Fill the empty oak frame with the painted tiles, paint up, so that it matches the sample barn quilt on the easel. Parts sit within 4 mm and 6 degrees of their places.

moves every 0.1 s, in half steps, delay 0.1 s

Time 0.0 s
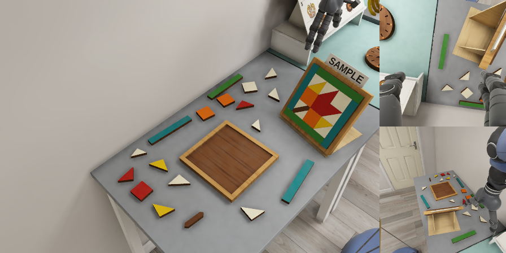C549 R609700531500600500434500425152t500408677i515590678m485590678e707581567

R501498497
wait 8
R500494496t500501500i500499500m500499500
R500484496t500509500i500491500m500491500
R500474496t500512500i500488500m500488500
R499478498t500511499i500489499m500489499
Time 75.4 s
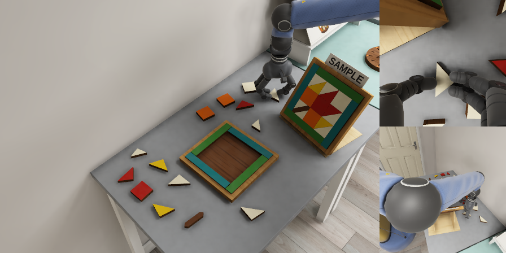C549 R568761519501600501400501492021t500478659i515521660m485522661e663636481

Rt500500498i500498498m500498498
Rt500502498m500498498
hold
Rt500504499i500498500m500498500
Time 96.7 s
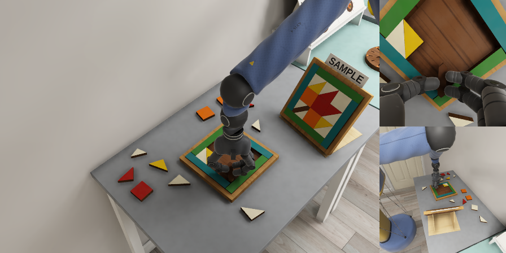C549 R517754423499600500600501499009t500483659i515514660m485514660e600613469

R497506496
R499508497
R501508498
R501504498
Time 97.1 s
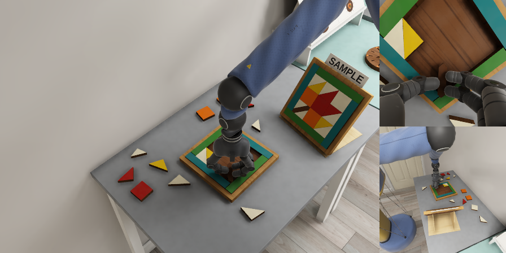C549 R517756424500600501600500499009t500483659i515514660m485514660e598614469

R501502494
R499500493
hold
R500498496
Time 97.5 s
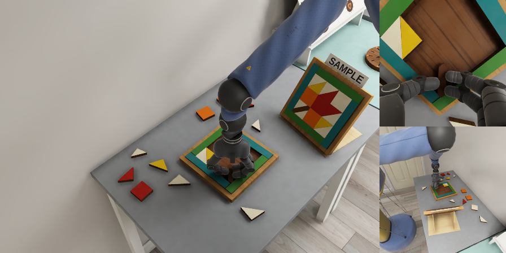C549 R517757423500600501600500499009t500483659i515514660m485514660e597615469

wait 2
Rt500503499i500498499
Rt500501500i500499500m500499500
Rt500499500i500501500m500501500
Rt500498500i500503500m500503500
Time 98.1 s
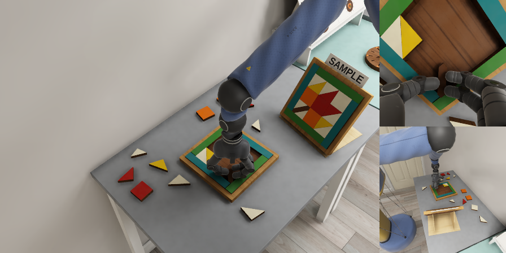C549 R517757423500600501600500499009t500482659i515514660m485514660e597615469

Rt500496500i500504500m500504500
Rt500498500i500504500m500504500
hold
hold
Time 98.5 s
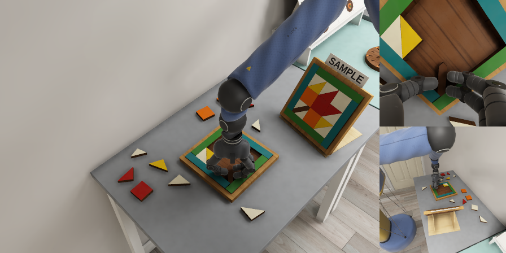C549 R517757423500600501600500499016t500479659i515518660m485518660e597615469

hold
R499496497
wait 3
R501486498t500493500i500507500m500508500
R502476496500498500500t500488501i500511500m500512500e507484499
R505466487500488500500i500510500m500510500e505476496
